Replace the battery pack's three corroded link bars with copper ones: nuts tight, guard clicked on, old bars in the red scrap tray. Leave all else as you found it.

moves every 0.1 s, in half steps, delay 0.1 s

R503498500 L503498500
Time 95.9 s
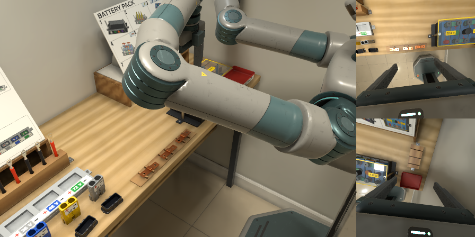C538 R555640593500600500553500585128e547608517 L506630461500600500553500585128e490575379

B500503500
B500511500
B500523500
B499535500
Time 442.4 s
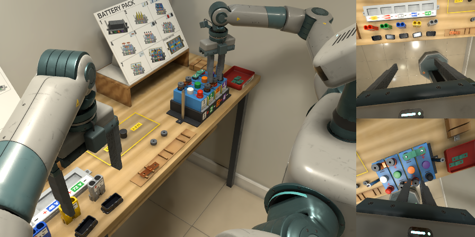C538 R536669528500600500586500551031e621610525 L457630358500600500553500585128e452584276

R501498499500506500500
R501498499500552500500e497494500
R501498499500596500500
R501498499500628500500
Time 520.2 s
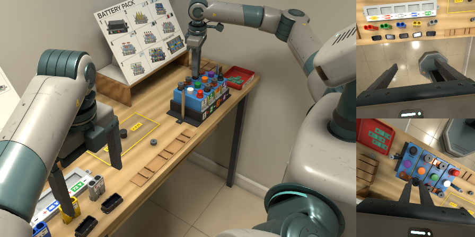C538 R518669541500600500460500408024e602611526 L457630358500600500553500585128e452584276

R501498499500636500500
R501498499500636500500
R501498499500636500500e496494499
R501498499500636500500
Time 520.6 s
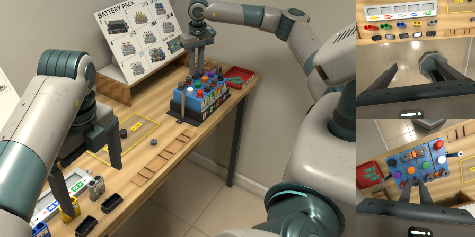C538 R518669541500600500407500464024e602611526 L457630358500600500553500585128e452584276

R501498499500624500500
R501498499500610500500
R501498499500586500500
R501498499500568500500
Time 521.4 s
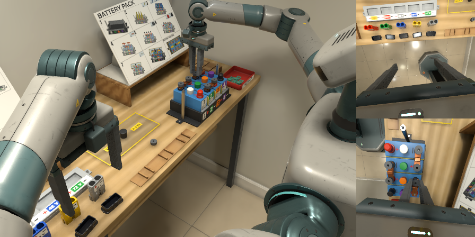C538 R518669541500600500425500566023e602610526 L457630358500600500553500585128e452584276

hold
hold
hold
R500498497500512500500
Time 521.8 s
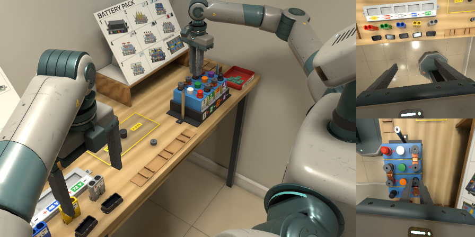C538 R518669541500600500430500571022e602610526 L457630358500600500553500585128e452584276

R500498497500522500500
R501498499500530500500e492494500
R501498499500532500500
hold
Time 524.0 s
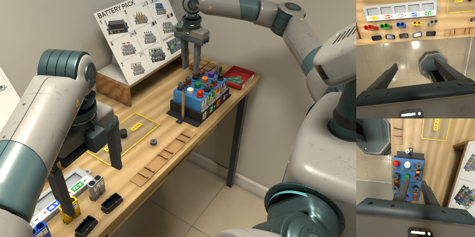C538 R510659528500600500418500557042e595605525 L457630358500600500553500585128e452584276

R437498374500400500500
R437500374500400500500
R436500375500402500500
R434498374497402500500
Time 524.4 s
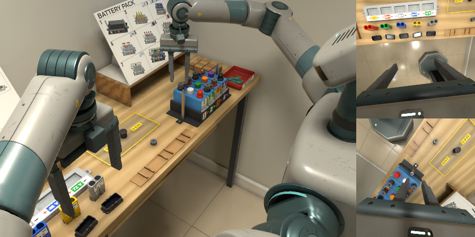C538 R499658507500600501400500503042e582603522 L457630358500600500553500585128e452584276

R437498374497400500500e403494464
R437498374497400500500
R438500375499400501500
R443512385499402501500
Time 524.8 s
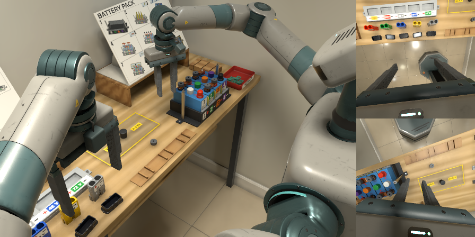C538 R488658486501600500415501447042e566602517 L457630358500600500553500585128e452584276

R451528402499402501500
R465558431499402501500
R479584456499404501500
R493598479499412501500
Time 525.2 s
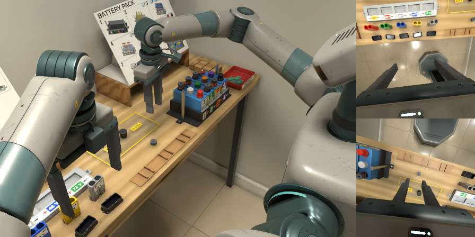C538 R479663469501600501457501410042e552605510 L456630357500600500553500585128e452584276

R500598492499422501500
R501580499499442501500
R503564500499460501500
R503558500500478500500e497532500
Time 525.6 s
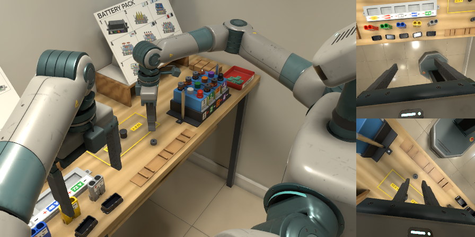C538 R477679466500600500503500400042e550615510 L457630357500600500553500585128e452584276

R503562500e497532500
R503558500e497528500
R503544500
R503524500
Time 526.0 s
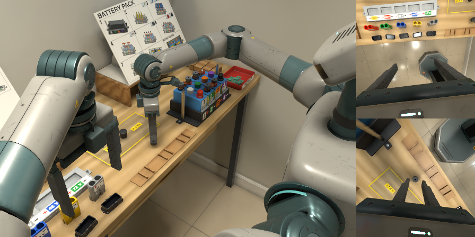C538 R477689466501600500513500401042e550620510 L457630357500600500553500585128e452584275

hold
hold
hold
hold
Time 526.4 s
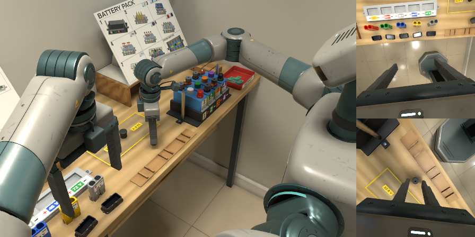C538 R477692466500600500513500401042e550622510 L457630357500600500553500585128e452584276

hold
hold
R503500503
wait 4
R501510499
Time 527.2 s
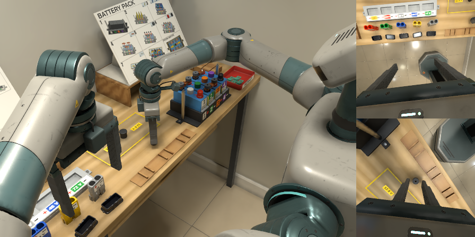C538 R478693467500600500513500401042e550622510 L457630357500600500553500585128e452584276

R501520499
R501530499
R501528501
R503520500
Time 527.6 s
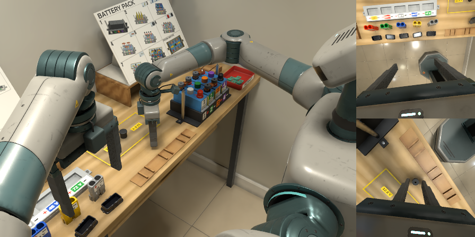C538 R477696466500600500512500401042e550624510 L457630357500600500553500585128e452584276

hold
hold
hold
R501498501499500501460
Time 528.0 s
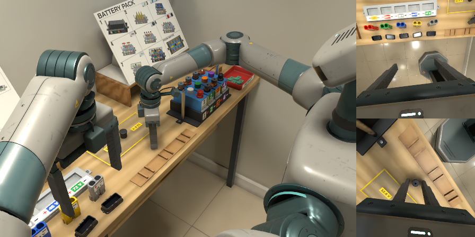C538 R477698466500600500513500401042e550625510 L457630357500600500553500585128e452584276

R501498501499500501460
R503498500500500500473
hold
hold
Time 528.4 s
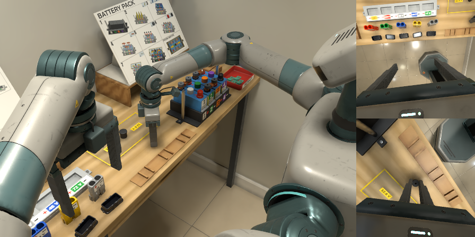C538 R477698467500600500512500401022e551625510 L457630357500600500553500585128e452584276

hold
R501480501
R501462501
R501444501
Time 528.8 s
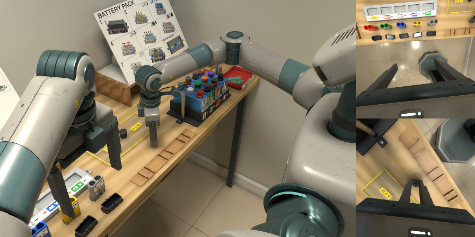C538 R477697467500600500513500401022e550625510 L457630357500600500553500585128e452584276

R503436500500498500500
R501430499500486500500
R501422499500472500500
R503404500500452500500
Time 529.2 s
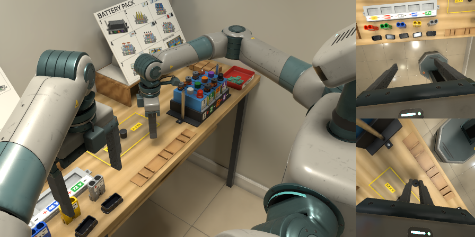C538 R477686467500600500516500401022e551620510 L457630357500600500553500585128e452584276

R504382501500436500500
R508374511500424500500
R517382526499418499500
R532410552499416499500
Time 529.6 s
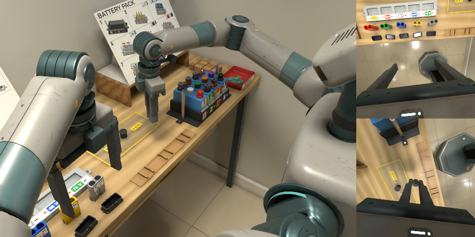C538 R478668467500600501551501414022e551611510 L457630357500600500553500585128e452584276

R546440581499416499500e563480533
R560470606500418500500e582496543
R567486619500418500500
R573496625500418500500
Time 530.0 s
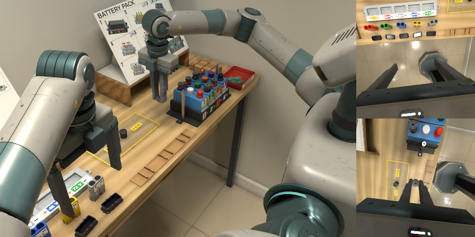C538 R485658481500600500585500447022e560606514 L457630357500600500553500585128e452584276

R574498626500418500500
R574500626500418500500
R572498626500420500500
R572498626501420499500
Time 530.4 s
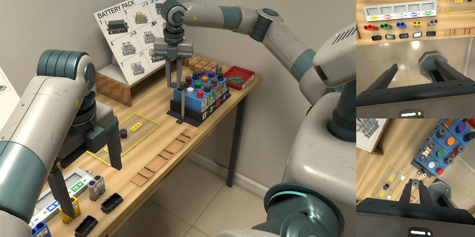C538 R497658502499600499600501492022e577609521 L457630357500600500553500585128e452584276

R572498626501418499500
R573500625501418499500e573508514
R573498625500418500500e568506512
R573498625501418501500e562502509
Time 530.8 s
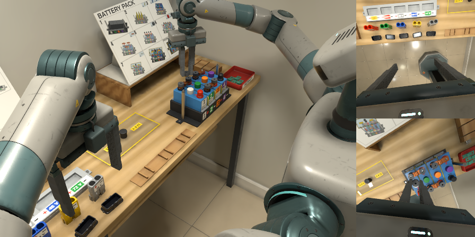C538 R509658523500600499592500538022e590612525 L457630358500600500553500585128e452584276

R570498625501420501500
R564502616501424501500
R559508602503432500500
R543528575503450500500
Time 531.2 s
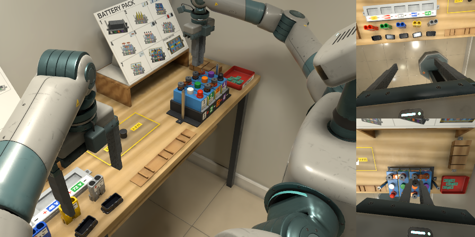C538 R521658544500600499566501575022e601612526 L457630358500600500553500585128e452584276

R529544547503468500500
R514548523
R507538507
R500522500500498500500
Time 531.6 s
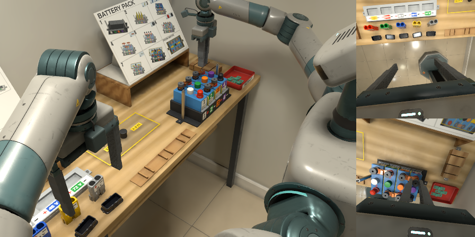C538 R526665552500600500551500586022e605615526 L457630358500600500553500585128e452584276

hold
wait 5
R501496496
hold
hold
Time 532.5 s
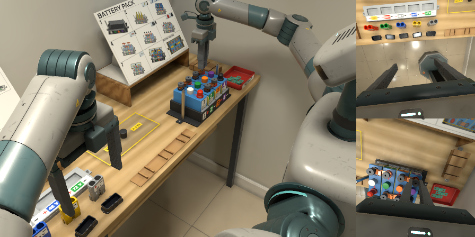C538 R525667552500600499551500586022e605616526 L457630358500600500553500585128e452584276

hold
R500502497
R501506496
R501510496
R501510499501508501500
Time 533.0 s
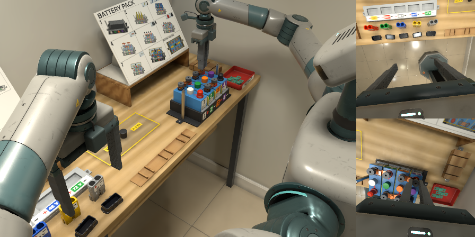C538 R525668552500600499551500586022e605616526 L457630358500600500553500585128e452584276

R501508499501544501500
R501506499500588500500
R501500499500622500500e494498500
R501500499500638500500
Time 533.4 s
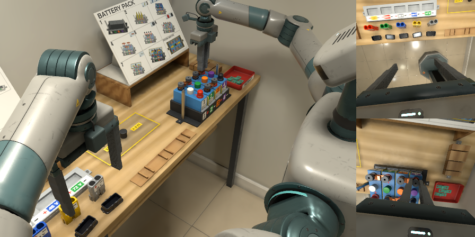C538 R525669552500600500567500574022e606617527 L457630358500600500553500585128e452584276

R501500499500642500500
R501500499500642500500
R501500499500642500500
R501500499500642500500
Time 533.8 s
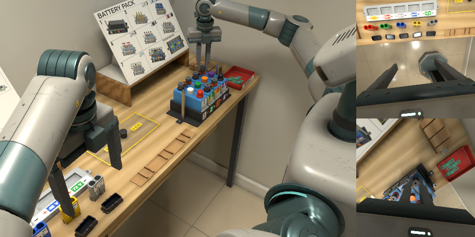C538 R525669552500600500600500504022e606617526 L457630358500600500553500585128e452584276

R503500497500642500500e497496500
R503500497499642499500
R503500497499642499500
R503500497499640499500
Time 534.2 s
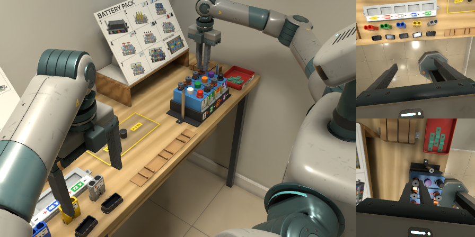C538 R525669552500600500571501430022e606617526 L457630358500600500553500585128e452584276

R503500497499640499500
R503500497499642499500
R503500497499642499500
R503500497499642499500e492496500
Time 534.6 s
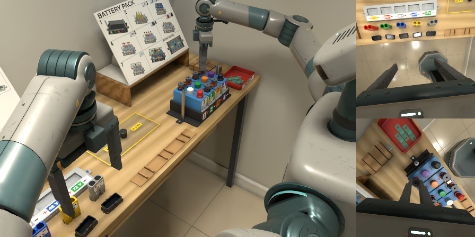C538 R525669552500600500498500400022e606617527 L457630358500600500553500585128e452584276

R503500497499640499500
R503500497499642499500
R503500497499642499500
R503500497499642499500
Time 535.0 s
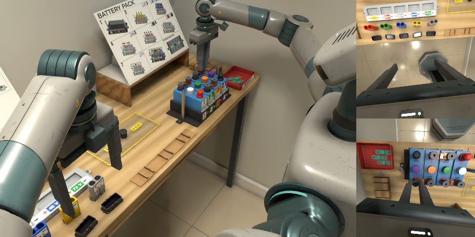C538 R525669552500600500426500433022e606617526 L457630358500600500553500585128e452584276

R503500497500640500500
R503500497500640500500
R503500497500640500500e494494500
R503500497499642499500
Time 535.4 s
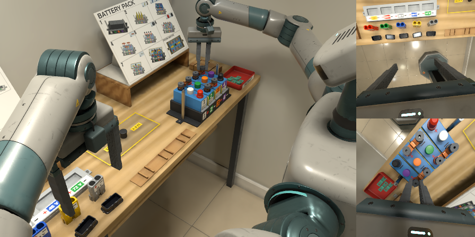C538 R525669552500600500400500508022e606617527 L457630358500600500553500585128e452584276

R501500496499642499500
R501500496499642499500
R501500496500640500500
R501500496500632500500
